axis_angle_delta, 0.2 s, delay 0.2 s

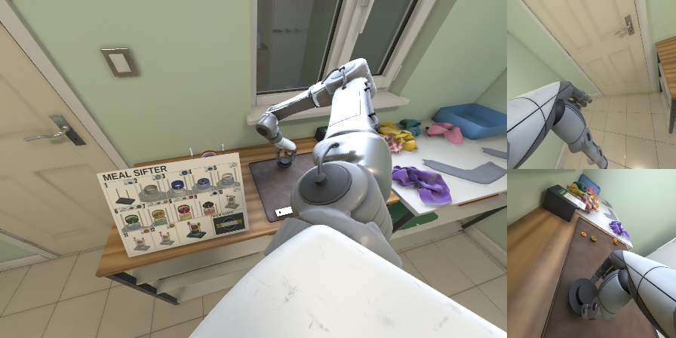R 377 -670 44, 0 0 -100, -82 -57 0, 27, tips 13 19 134, 16 77 135, 7 47 73, -11 44 65. L 490 448 372, 0 0 -100, -100 0 0, 104, tips 9 10 133, 25 -112 135, 6 -113 135, -11 -113 131. Base. Head -51 45. Camera 105 -64 626, 44 -55 -71, -78 -62 0

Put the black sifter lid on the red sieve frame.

right position: -0.1 0.0 2.9; rotation: 0.63 0.78 -0.05 0.1; gripper: 1.2; thumb: 0.1 1.5 -0.2; index: 0.3 -1.5 -0.3; middle: 0.0 0.1 -0.5; ring: 0.0 0.2 -0.4
left position: 0.0 0.0 0.0; rotation: -0.45 -0.89 -0.04 0.1
base: 0.0 0.0 0.0
head: 0.2 0.0
